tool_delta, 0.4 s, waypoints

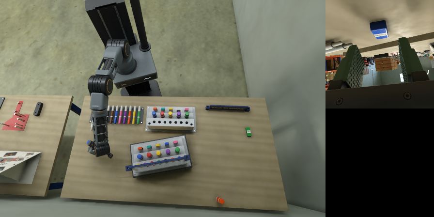R -498 1018 179, -62 74 26, -39 0 -92, 50. Base. Camera 1934, -6 92 38, 100 6 0

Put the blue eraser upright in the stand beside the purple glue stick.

R500501543500499500500 B500500500
